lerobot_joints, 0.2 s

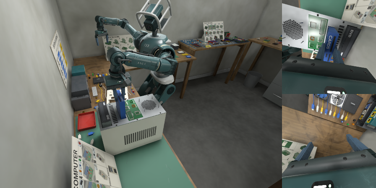R joints 145 68 -126 100 -69 102 -92, 401 -387 321, 0 -1 -100, 86 50 0, 110. L joints 122 62 -104 58 95 -110 -95, 468 540 334, 0 0 -100, 100 0 0, 25. Torso joints 342. Base. Camera 572 1063 759, -30 -74 -60, -93 37 2
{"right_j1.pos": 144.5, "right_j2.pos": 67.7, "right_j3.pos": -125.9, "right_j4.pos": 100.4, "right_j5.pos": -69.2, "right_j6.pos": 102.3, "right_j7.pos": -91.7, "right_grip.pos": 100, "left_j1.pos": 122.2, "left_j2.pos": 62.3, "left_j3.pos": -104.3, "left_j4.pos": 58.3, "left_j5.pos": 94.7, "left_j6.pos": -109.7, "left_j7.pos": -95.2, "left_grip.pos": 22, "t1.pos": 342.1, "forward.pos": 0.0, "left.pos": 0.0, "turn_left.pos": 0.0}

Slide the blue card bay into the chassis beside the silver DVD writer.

{"right_j1.pos": 144.5, "right_j2.pos": 67.6, "right_j3.pos": -125.9, "right_j4.pos": 100.4, "right_j5.pos": -69.1, "right_j6.pos": 102.3, "right_j7.pos": -91.6, "right_grip.pos": 100, "left_j1.pos": 120.2, "left_j2.pos": 64.1, "left_j3.pos": -104.1, "left_j4.pos": 60.9, "left_j5.pos": 94.7, "left_j6.pos": -107.5, "left_j7.pos": -94.2, "left_grip.pos": 13, "t1.pos": 342.1, "forward.pos": 0.0, "left.pos": 0.1, "turn_left.pos": 0.0}
